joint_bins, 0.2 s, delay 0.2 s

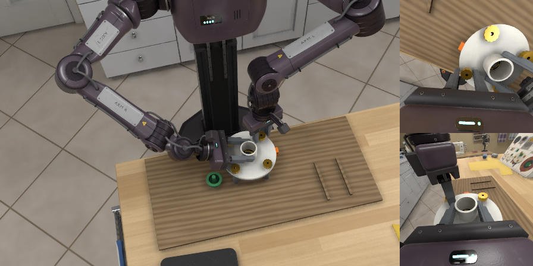R joints 83 48 -120 101 3 30 -116, 468 1 112, 3 94 -34, 100 -3 0, 49. L joints 105 22 -112 108 -70 8 16, 423 54 106, 0 -1 -100, 36 -93 1, 33. Torso joints 832. Base. Camera 1159 -160 1366, -53 2 -85, 17 98 -8

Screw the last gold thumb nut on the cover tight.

129 129 128 129 127 128 128 92 130 128 127 129 129 128 219 77 126 128 128 128
